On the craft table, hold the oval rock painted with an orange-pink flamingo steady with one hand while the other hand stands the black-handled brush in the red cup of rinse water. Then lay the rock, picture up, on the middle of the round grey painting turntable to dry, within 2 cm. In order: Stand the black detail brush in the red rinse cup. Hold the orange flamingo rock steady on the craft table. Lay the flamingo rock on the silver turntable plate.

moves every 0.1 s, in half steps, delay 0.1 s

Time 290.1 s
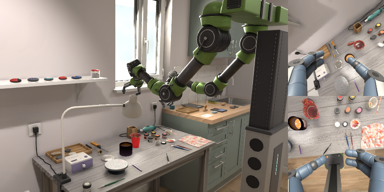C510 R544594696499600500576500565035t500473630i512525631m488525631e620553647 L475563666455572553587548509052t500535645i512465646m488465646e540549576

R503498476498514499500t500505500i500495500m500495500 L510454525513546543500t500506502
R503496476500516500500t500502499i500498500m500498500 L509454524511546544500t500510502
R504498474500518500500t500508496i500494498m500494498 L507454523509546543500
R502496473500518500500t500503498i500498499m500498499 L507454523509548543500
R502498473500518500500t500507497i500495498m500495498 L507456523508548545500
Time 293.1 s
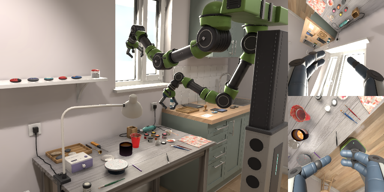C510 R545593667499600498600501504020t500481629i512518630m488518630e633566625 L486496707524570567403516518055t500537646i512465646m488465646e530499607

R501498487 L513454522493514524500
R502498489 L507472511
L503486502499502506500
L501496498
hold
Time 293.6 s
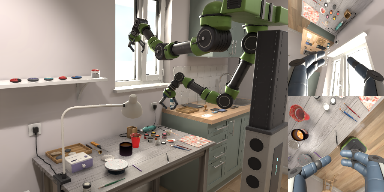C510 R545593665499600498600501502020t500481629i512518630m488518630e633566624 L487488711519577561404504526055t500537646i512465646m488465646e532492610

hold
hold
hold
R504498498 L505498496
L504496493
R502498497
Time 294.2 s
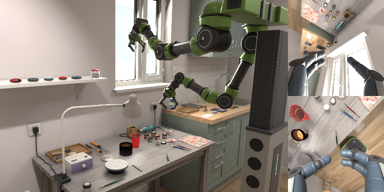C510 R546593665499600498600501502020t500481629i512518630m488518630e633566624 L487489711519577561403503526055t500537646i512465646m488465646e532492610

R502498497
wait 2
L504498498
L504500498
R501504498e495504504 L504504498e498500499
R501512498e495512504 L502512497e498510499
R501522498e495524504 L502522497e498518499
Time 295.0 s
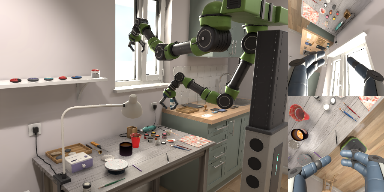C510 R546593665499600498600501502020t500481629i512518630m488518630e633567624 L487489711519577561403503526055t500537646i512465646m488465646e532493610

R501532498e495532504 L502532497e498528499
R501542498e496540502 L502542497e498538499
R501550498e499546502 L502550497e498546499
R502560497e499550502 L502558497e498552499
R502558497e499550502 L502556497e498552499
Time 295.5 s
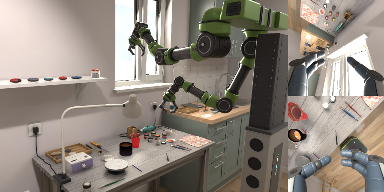C510 R545602665499600498600501502020t500481629i512518630m488518630e634577624 L487498711519577561403503526055t500537646i512465646m488465646e532503610

R501552498e496550502 L502552497e498548499
R501550498e495550504 L502550497e498546499
R503550499e495550504 L502550497e498546499
R503550499e496550502 L502550497e498546499
R501550498e496548502 L502550497e498546499
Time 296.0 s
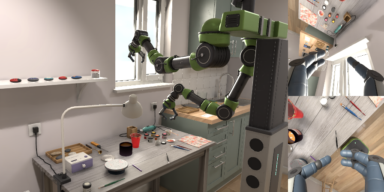C510 R546615665499600498600501502020t500481629i512518630m488518630e634588624 L487511711519577561403503526055t500537646i512465646m488465646e532515610

R501548498e496548502 L502548497e498544499
R501546498e495548504 L502546497e497542501
R501548498e496548502 L502548497e497544501
R501548498e496548502 L504548498e498544499
R501548498e496548502 L504548498e498544499
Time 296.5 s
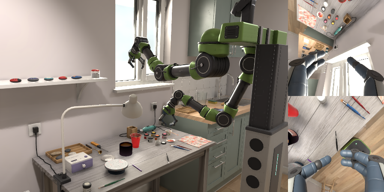C510 R546626665499600498600501502020t500481629i512518630m488518630e634599624 L487522711519577561403503526055t500537646i512465646m488465646e532527610

R501550498e496548502 L504548498e498544499
R501548498e496548502 L502548497e498544499
R501546498e496548502 L502546497e497542501
R501548498e496548502 L502548497e498544499
R501546498e496548502 L502546497e497544501
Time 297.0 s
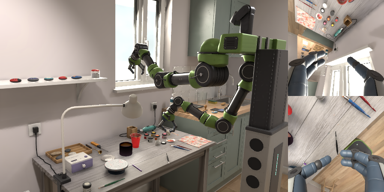C510 R546637665499600498600501502020t500481629i512518630m488518630e634610624 L487533711519577561403503526055t500537646i512465646m488465646e532538610

R501548498e496548502 L502548497e498544499
R501546498e496548502 L501546498e497542501
R501546498e496548502 L501546498e497542501
R501550498e496548502 L502548497e498544499
R501548498e496548502 L502548497e498546499
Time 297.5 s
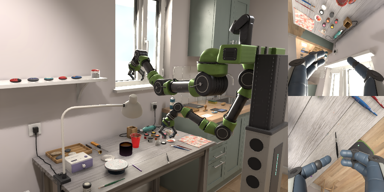C510 R545648665499600498600501502020t500481629i512518630m488518630e634621624 L487544711519577561403503526055t500537646i512465646m488465646e532548610

R503548499e498548503 L502548497e498546499
R503546499e496548502 L502546497e497544501
R501546498e496548502 L502546497e497544501
R501550498e496548502 L502548497e498544499
R501548498e496548502 L501548498e498544499
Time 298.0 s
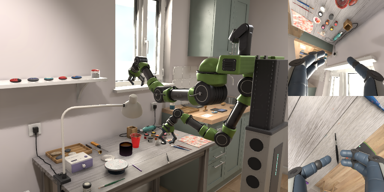C510 R546658665499600498600501502020t500481629i512518630m488518630e634630624 L487554711519577561403503526055t500537646i512465646m488465646e532557610

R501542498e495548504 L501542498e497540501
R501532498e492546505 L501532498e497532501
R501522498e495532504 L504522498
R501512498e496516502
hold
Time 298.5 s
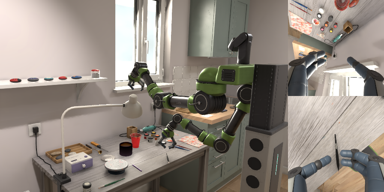C510 R546667665499600498600501502020t500481629i512518630m488518630e633641624 L487563711519577561403503526055t500537646i512465646m488465646e532567610

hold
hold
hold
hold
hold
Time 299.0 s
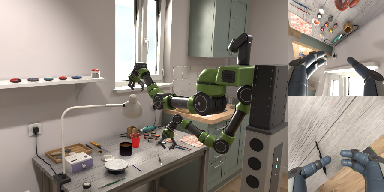C510 R546667665499600498600501502020t500481629i512518630m488518630e633641624 L488563711519577561403503526055t500537646i512465646m488465646e532567610

R499500497
R486504492
R471508487498498499500
R449512480498496499500
R435516477500494500500 L499500497
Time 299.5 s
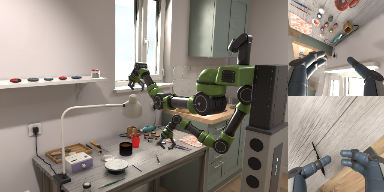C510 R542668664500600497600500502020t500481629i512518630m488518630e630640625 L488563711519577561403503526055t500537646i512465646m488465646e532567610

R439514477
R452510483499496502500
R474506489
hold
R498500496
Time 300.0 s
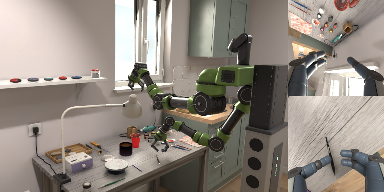C510 R531671660500600497600500505020t500481629i512518630m488518630e624638625 L487563711519577561403503526055t500537646i512465646m488465646e532567610

hold
hold
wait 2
R492502490502496501500
R483508482502492501500
R476520478503488499500
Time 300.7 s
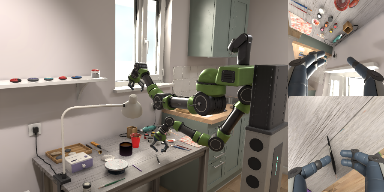C510 R530671659499600497600501507020t500481629i512518630m488518630e623637625 L487563711519577561403503526055t500537646i512465646m488465646e532567610

R476530481503488499500
R485536486
R494536494
R501530498 L504498498
R503524499499500502500
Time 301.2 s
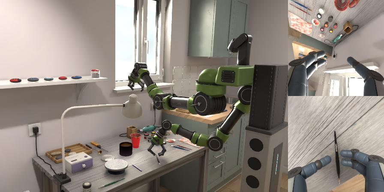C510 R526679656500600498599500513020t500481629i512518630m488518630e622637625 L487563711519577561403503526055t500537646i512465646m488465646e532567610

R501518498
R501516498
hold
hold
hold
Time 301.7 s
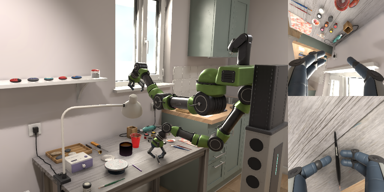C510 R526682656499600498599501513019t500482629i512518630m488518630e623637624 L487563711519577561403503526055t500537646i512465646m488465646e532567610

R503502499t500504501i500495500m500495500
R503500499
Rt500504501i500495500m500495500
Rt500504500i500495500m500495500
Rt500505500i500495500m500495500
Ri500495500m500495500
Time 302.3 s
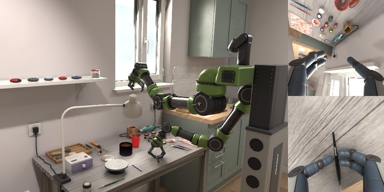C510 R526682656499600498599501513008t500487629i512511631m488511631e623637624 L487563711519577561403503526055t500537646i512465646m488465646e532567610

Rt500504501i500495500m500495500
Rt500499501i500495500m500499500
Rt500502499i500499499m500498499
Rt500503498i500499498m500498498
Rt500505498i500498498m500497498
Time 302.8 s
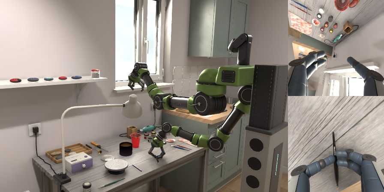C510 R526682656499600498599501513002t500489629i512508631m488508631e623637624 L487563711519577561403503526055t500537646i512465646m488465646e532567610

Rt500504498
Rt500503499
hold
hold
R503484499
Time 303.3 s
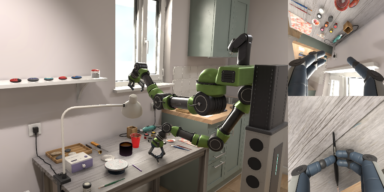C510 R526682656499600498599501513001t500490629i512508630m488508631e623637624 L487563711519577561403503526055t500537646i512465646m488465646e532567610

R503466499
R501438503
R501416505502498501500t500503499i500497499m500497499
R504396516504494505500t500503498
R509386527509488508500t500504497i500496498m500496498
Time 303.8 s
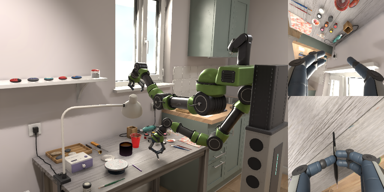C510 R527668658498600499599502514000t500491629i512507631m488507630e621636626 L487563711519577561403503526055t500537646i512465646m488465646e532567610

R514382539513482513500t500505497
R515384549517478518500i500495497m500495497
R515386556518476520500t500506497
R516388559520474521500t500506496m500494497
R516392559521472522500
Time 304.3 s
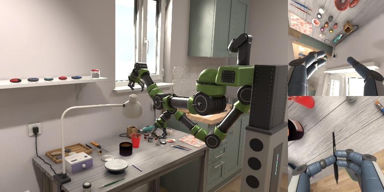C510 R529643669484598510594512531000t500491629i512507631m488507630e619634631 L487563711519577561403503526055t500537646i512465646m488465646e532567610

R516396559523472523500t500507496i500494497
R513400555523472523500
R510400553523472523500
R505404550523470523500
R501404548523470523500
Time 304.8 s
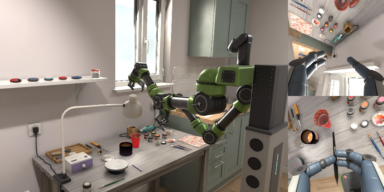C510 R531620682463590521582521554000t500491629i512507631m488507631e618630640 L487563711519577561403503526055t500537646i512465646m488465646e532567610

R498408546523472523500
R494408545523472523500
R490410543522472525500
R487410544522470525500
R487408544524470526500
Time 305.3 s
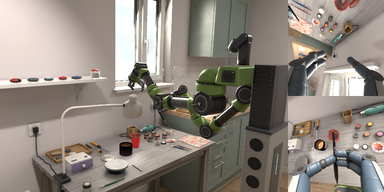C510 R529599692442577525563523574000t500491629i512507631m488507631e615623650 L487563711519577561403503526055t500537646i512465646m488465646e532567610

R485406544525470525500
R481406542523472523500
R478406543522472525500
R474404543522472525500
R472400546524472526500
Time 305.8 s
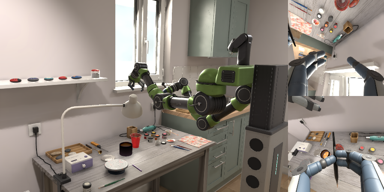C510 R524578703423560522540518590000t500491629i512507631m488507631e612612662 L487563711519577561403503526055t500537646i512465646m488465646e532567610

R467396546524470526500
R466392547523472523500
R465390546521474522500
R461390544520476521500
R462396543518478520500
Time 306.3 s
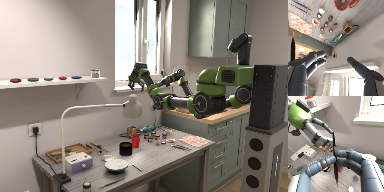C510 R516557712411544514519508598000t500491629i512507631m488507631e608597672 L487563711519577561403503526055t500537646i512465646m488465646e532567610

R464404539516482517500
R471422529512488512500
R479444520507492507500
R489468510504496505500
hold
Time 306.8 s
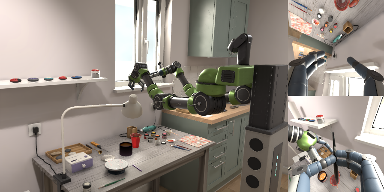C510 R509539720406533506507500600000t500491629i512507631m488507631e604573680 L487563711519577561403503526055t500537646i512465646m488465646e532567610

R501494498
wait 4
R500498496
R499498495
hold
hold
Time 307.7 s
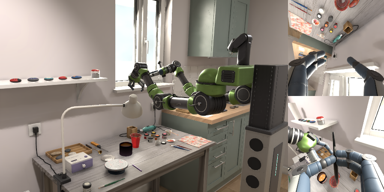C510 R508538720406533507507500600000t500491629i512507631m488507631e604573680 L488563711519577561403503526055t500537646i512465646m488465646e532567610

hold
R502500497
R502504497i500494496 L502502497
R502510497e499506502 L502510497e497506501
R502518497e499516502 L502520497e497516501
R500530496e499526502 L500530496e497526501
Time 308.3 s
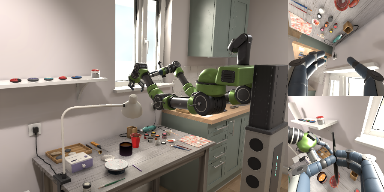C510 R508539720406533507507500600000t500491629i512507631m488507631e604574680 L488564711519577561403503526055t500537646i512465646m488465646e532568610

R499538497e499534502 L499538497e498534499
R500548496e500544500 L500548496e498542499
R502554497e500548500 L502554497e498548499
R502552497e500548500 L502552497e498546499
R502548497e500544500 L502548497e498544499
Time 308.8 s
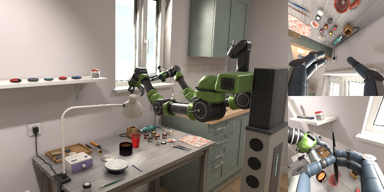C510 R508550720406533507507500600000t500491629i512507631m488507631e604586680 L487575711519577561403503526055t500537646i512465646m488465646e532580610

R502542497e499538502 L502542497e497538501
R500540496e499536502 L500540496e497536501
R500540496e499536502 L500540496e497536501
R500540496e497536501 L499540497e497536501
R501540498e499538502 L501542498e497538501
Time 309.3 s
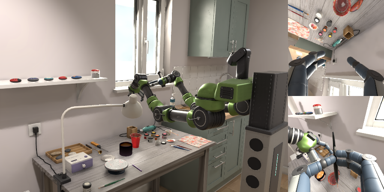C510 R508560720406533507507500600000t500491629i512507631m488507631e604595680 L488585711519577561403503526055t500537646i512465646m488465646e532589610

R501544498e499542502 L502546497e497542501
R502546497e499542502 L502546497e497544501
R502546497e499542502 L502544497e498542499
R500540496e499540502 L502540497e497538501
R500544496e499542502 L502544497e497542501
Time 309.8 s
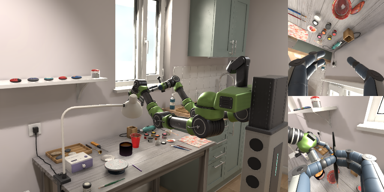C510 R508570720406533507507500600000t500491629i512507631m488507631e604606680 L488595711519577561403503526055t500537646i512465646m488465646e532600610

R500546496e499544502 L500546496e497542501
R502546497e499544502 L499546497e498542499
R501548498e500546500 L499548497e498544499
R501548498e499544502 L502548497e498544499
R501544498e499540502 L502544497e498542499
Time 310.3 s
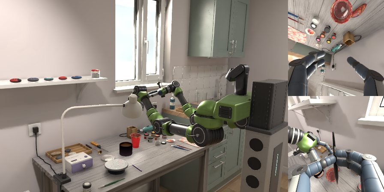C510 R508581720406533507507500600000t500491629i512507631m488507631e604616680 L487606711519577561403503526055t500537646i512465646m488465646e532611610

R502540497e499540502 L502542497e497538501
R502544497e499542502 L501544498e497540501
R500548496e500546500 L501548498e498544499
R500546496e498544499 L501546498e498542499
R500542496e497540501 L500542496e498540499
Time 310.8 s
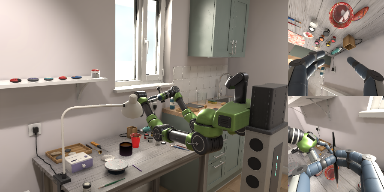C510 R508592720406533507507500600000t500491629i512507631m488507631e604627680 L488617711519577561403503526055t500537646i512465646m488465646e532621610

R502542497e499540502 L500542496e498540499
R501540498e499538502 L500540496e497538501
R501542498e499540502 L501542498e497540501
R501544498e499544502 L501544498e497544501
R502550497e499548502 L502550497e498548499
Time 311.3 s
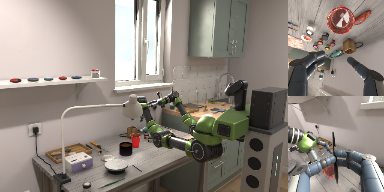C510 R508601720406533507507500600000t500491629i512507631m488507631e604637680 L487626711519577561403503526055t500537646i512465646m488465646e532631610

R500546496e500546500 L502548497e498546499
R500544496e500542500 L502544497e498542499
R500536496e499536502 L501536498e497536501
R501530498e498530503 L501530498e497530501
R501520498e498520503 L501520498
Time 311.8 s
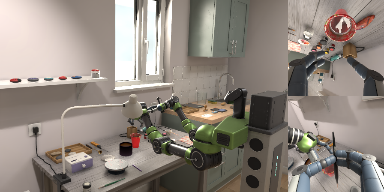C510 R508611720406533507507500600000t500491629i512507631m488507631e604647680 L488637711519577561403503526055t500537646i512465646m488465646e532641610

hold
hold
L500500496
hold
hold
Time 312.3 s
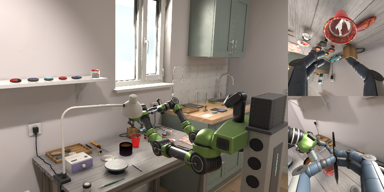C510 R508613720406533507507500600000t500491629i512507631m488507631e604648680 L488638711519577561403503526055t500537646i512465646m488465646e532642610

hold
Ri500493495 L484502492503500499500
L462506489505500499500
L438512483508500498500
L421516480511500497500
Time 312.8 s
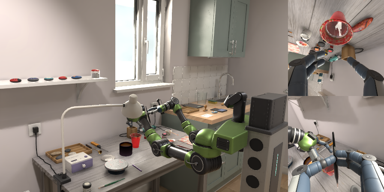C510 R508613720406533507507500600000t500491629i512507631m488507631e604648680 L482640710519575563403503526055t500537646i512465646m488465646e529642608

L415520478513500498500
L410522478513500498500
L414530480513500498500
L419538483512500500500
L432554492510500499500
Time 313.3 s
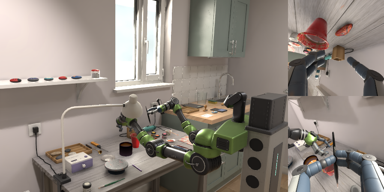C510 R508613720406533507507500600000t500491629i512507631m488507631e604648680 L464645706521569569404503527055t500537646i512465646m488465646e522640603

L449568499510500499500
L469580505510498499500
L485584509510498499500
L497572510508500498500
L504556509505500499500
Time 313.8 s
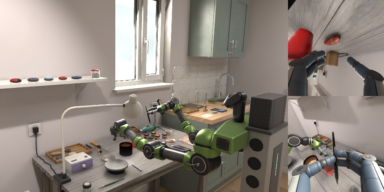C510 R508613720406533507507500600000t500491629i512507631m488507631e604648680 L455661708522564574404502527055t500537646i512465646m488465646e518642599

L509542508505500499500
L510534506
L508522502
hold
hold
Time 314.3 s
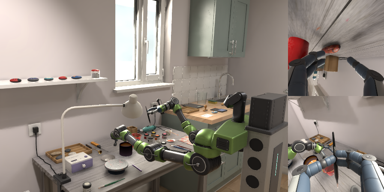C510 R508613720406533507507500600000t500491629i512507631m488507631e604648680 L456670710522562575404502527055t500537646i512465646m488465646e519646599

hold
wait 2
L508506502503500499500
L513514506504500498500
L518522509505500496500
L517522510507500497500
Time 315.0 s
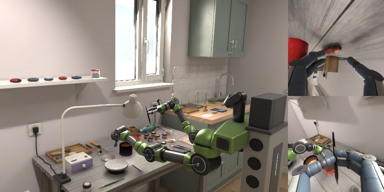C510 R508613720406533507507500600000t500491629i512507631m488507631e604648680 L457672711523560576404503527055t500537646i512465646m488465646e519647599

L517520510
L516518508503502499500
L515512507
L511510505
L508506502
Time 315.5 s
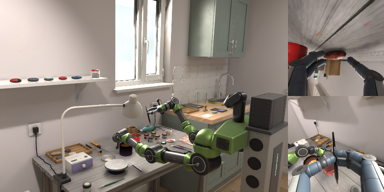C510 R508613720406533507507500600000t500491629i512507631m488507631e604648680 L460676714524558577404503528055t500537646i512465646m488465646e521649600

L505502499
hold
hold
Lt500496500i500504500m500504500
Lt500495500i500505500m500505500
Lt500495500
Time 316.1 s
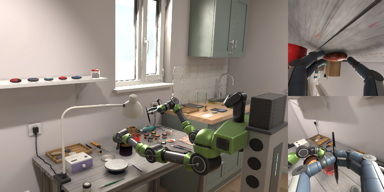C510 R508613720406533507507500600000t500491629i512507631m488507631e604648680 L460676714524558577404503528052t500535646i512466646m488466646e521649600

Lt500495500i500505500m500505500
Lt500495500i500505500m500505500
Lt500495500i500505500m500505500
Lt500494500i500505500m500501500
Lt500499500i500505500
